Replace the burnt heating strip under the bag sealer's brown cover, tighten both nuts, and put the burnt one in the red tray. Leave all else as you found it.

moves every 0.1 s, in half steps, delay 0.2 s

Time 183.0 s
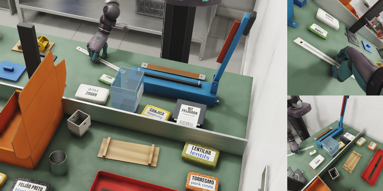C545 R457809616500600499442499419008t517530606i518562608m506544574r490540566l479539560e474704711

R502484501i501496499m500500497r500500497l500500498e503486502
R502474501498500496500t501504498i501495498m500500497r500500497l500501498e507474504
R502464501493500488500t500505498i501494498m500500497l501501498e511462505
R501458503487500479500t500506497i501493497m500500497r500501498l501501498
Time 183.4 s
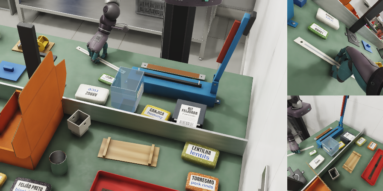C545 R457808616500600499442500419007t518531606i518562608m506544571r490540563l479539557e474703711

R499452502482500473500
R497450501478500471500t500508496i501492496m500500497r500501498l500500498e522436500
R496450499479500474500
R494454498480502477500t500509496i501490496m500501498r500501497l500500498e504520555
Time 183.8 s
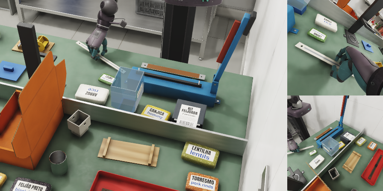C545 R458803616511599494442501419007t518531607i518561608m506544567r490541561l479540555e477694711

R497462498483502479500t500510495i502490495m500501498l500501498e497552573
R500470500485500483500e496560567
R502480501m500500498r499501498l500501499e498544547
Re498530528
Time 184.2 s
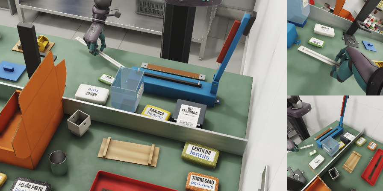C545 R457796616522596484441500419007t518531607i518561608m506545564r490542558l479541552e477698719

R503494499
hold
hold
hold
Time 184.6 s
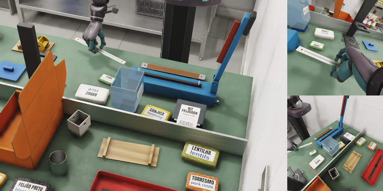C545 R457794616526595481442499419007t518531607i518561608m506545563r490542556l478541552e477701723

R502476501500498500500
R503452499500496500500
R512420493500492500500e513478521
R526402486500490500500
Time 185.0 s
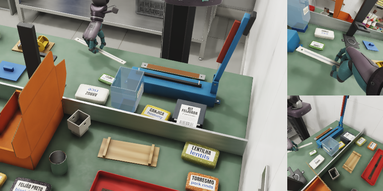C545 R457793615526595481442500418007t518531607i518561608m506545563r490542556l478541552e477701724

R556412467501488498500
R585434449501486498500
R608462436501486498500
R621482427500486500500e509430415
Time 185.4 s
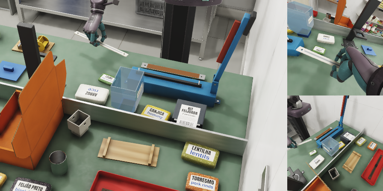C545 R461780613527595482446500416007t518531607i518561608m506544563r490542556l478541552e480695724

R625494425500486500500e514424396
R626498423500486500500e522422385
R628498425500486500500e530424376
R628498425500486500500
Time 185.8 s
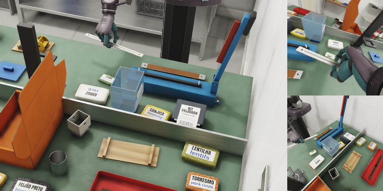C545 R479777602529595485452500412007t517531607i518561608m506544563r490542556l478541552e481684710

R627496426500488500500
R627498426498488499500
R627496426498486499500e577432361
R628498425500486500500e554468384
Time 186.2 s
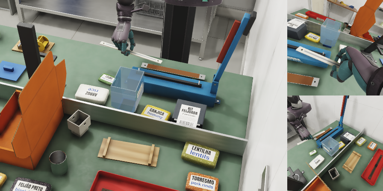C545 R497777591530595487459500409007t517531607i518561608m506544563r490542556l478541552e488673690

R627496426500486500500e527502410
R625498425500488500500e509524422
R620502429498488499500e505536424
R612508433498488499500e505540424
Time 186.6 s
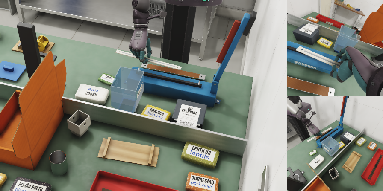C545 R516777579530595489465501406007t517531607i518561608m506544563r490542556l478541552e495670674

R584522450e503540435
R553534471500494500500e495542451
R526530486500496500500e490534472
hold
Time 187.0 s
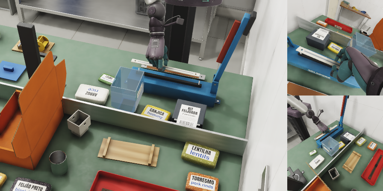C545 R532779569531594491471500404007t517531607i518561608m506544563r490542556l478541552e495675663

hold
hold
hold
hold
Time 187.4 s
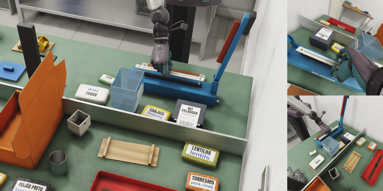C545 R534782568532594491472500404007t517531607i518561608m506544563r490542556l478541552e494678662

hold
hold
R499500504
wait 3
R499500502
R497502501501500503500
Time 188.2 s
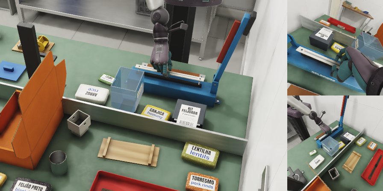C545 R534782568532594491472500404007t517531607i518561608m506544563r490542556l478541552e494678662

hold
hold
R500498500
hold
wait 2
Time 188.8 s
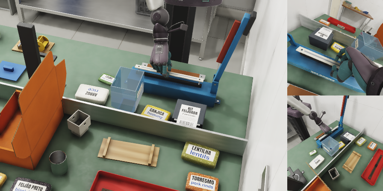C545 R534783568531595492472500404007t517531607i518561608m506545563r490542556l478541552e494678661

hold
R502500501
hold
hold
R502498501
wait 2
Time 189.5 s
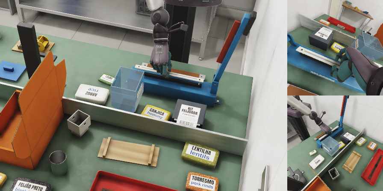C545 R534783568531595492472500404007t517531607i518561608m506544563r490542556l478541552e494678661

R501504503
R501510503
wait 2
R502500501
hold
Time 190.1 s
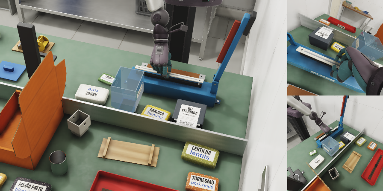C545 R534784568531595492472501404007t517531607i518561608m506544563r490542556l478541552e493680661

hold
R502506501
R502516501500498500500
R501524503
R501526503
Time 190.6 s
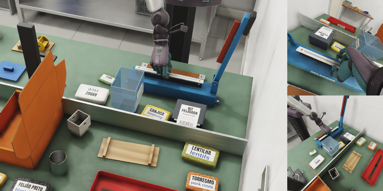C545 R534785568530595492473500404007t517531607i518561608m506544563r490542556l478541552e493681661

R501520503
hold
hold
hold
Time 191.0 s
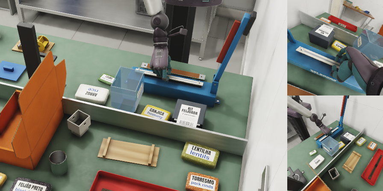C545 R534789568531595492473501404007t517531607i518561608m506544563r490542556l478541552e491684660

Rt502510495m500501500r500501499l500501499
hold
Rt501507497i501492496
Rt500503499i500497499m500499500r500499500l500499501
Rt500499500i500501500
Rt500496500i500503500
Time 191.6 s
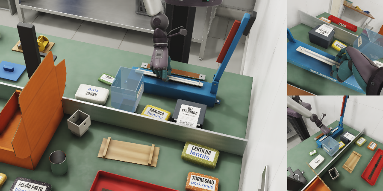C545 R534789568531595492473501404007t518531607i518561608m506545563r490543556l478542551e491685660

Rt500494502i500506500
Rt499491501i499511500m500499505r500498503l501499503
Ri499508499m500499506r500499506
Rt499496498i499505499m500501507r500499505
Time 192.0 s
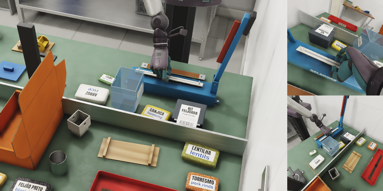C545 R534789568531595492473501404014t518526608i518566608m506544563r490542556l478541552e491685660

Rm500500506l501498503
Rt500500499m500500505r500500502l501498503
Rr500500502
Rm500500502r500500502l500500502
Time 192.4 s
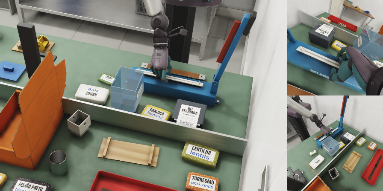C545 R534789568531595492473501404022t517521606i517573607m506544572r490540562l479539556e491685660

Rr500500502
Rr500500502
R502496501r500500502l500501501
R502478501
R502458504e524454507
R504438515501500506500l501500501e537430517
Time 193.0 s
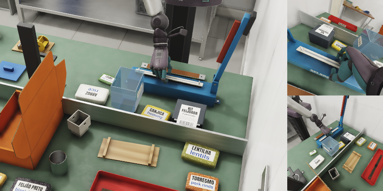C545 R534789568531595492473501404022t517521606i517573607m506543574r490540566l478539559e491684660

R509434533502500511500e543420526
R520450564505500521500e535430533
R530474592507498529500e528444533
R537496614510498536500e523456527
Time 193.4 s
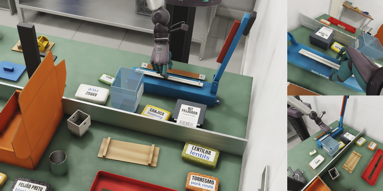C545 R534781570528596492473500404022t517521606i517573607m506543574r490540566l479539560e497674663

R537506621510498538500e524462518
R535508610508498534500
R529506589507498529500
R519504558504498519500
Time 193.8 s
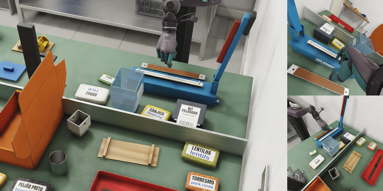C545 R539780586511599497474500404022t517521606i517573607m506543574r490540566l479539560e500667667

R509502533
hold
hold
hold
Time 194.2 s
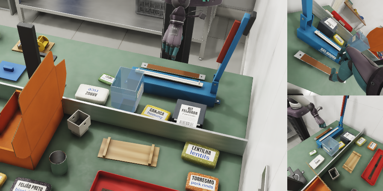C545 R541780595500600499475499403022t517521606i517573607m506543574r490540566l479539560e502665667

hold
Rt500500501i500501502m500500501
Rt501495508i500508510m499501511
Rt501484516i501520517m498513534
Rt501473515i504526514m499544547
Rt498473508i505522506m501558537
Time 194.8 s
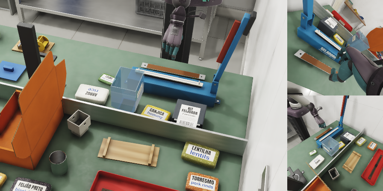C545 R541780596500600500475500403028t517518612i517578615m506543582r490540566l479539560e502665667

R501498503t499484502i506511500m502547516
Rt498492499i504504499m502525501
hold
hold
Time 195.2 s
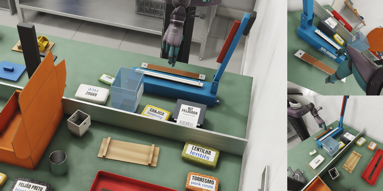C545 R541780596500600500475500403096t516489624i523605625m506601626r490540566l479539560e502665667

R501506503t499513501i500488501m500488500
R501514503t499511501
R501522503t500514501i500489500m500488500
R502524501t500512500i500491499m500488500
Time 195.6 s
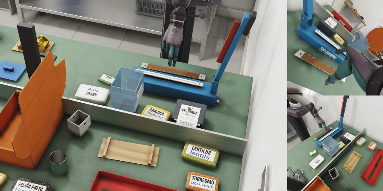C545 R541781596500600500475500403088t515495624i524597626m507599625r490540566l479539560e502666666

R502526501t500512500i500490500m500488500
R502526501t500512500i500489500m500488500
R501524503t500502500i500499500m500499500
R501524503t500507499i500497499m500498499r500500499l500500499
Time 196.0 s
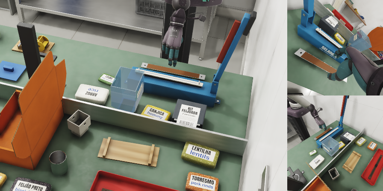C545 R542784596500600500475500403059t515510624i524584626m507584625r490540566l479539560e500669664

R498524503t500503500i500495500m500495500r500500499l500500499e486528486
R501526503i500495500m500495500r500500501l500499500e484530484
R501526503i500499500m500500501r500500501l500500501e486530486
R501526503t500508499i500497499m500498499r500500499l500500499e486530486
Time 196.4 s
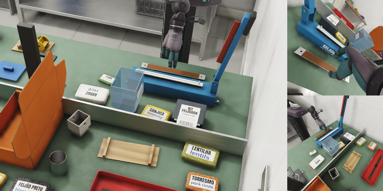C545 R541788596500600500475500403047t515516624i524578625m507579625r490540565l479539559e498673661

R501524503502502501500t500499500i500499500m500499500r500500499l500501500e487528487
R501522503t500505499i500496500m500495499r500500499l500500499e489526488
R501516503t500497500i500500501m500499500r500500501l500500501e492520490
R501510503500500500500i500501500e494512494
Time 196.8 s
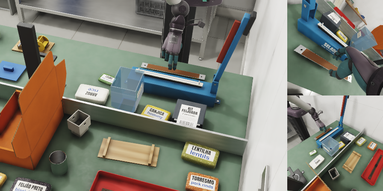C545 R541792596500600500474500403043t515519624i524576625m507577625r490540565l478539559e496678659

hold
hold
hold
hold
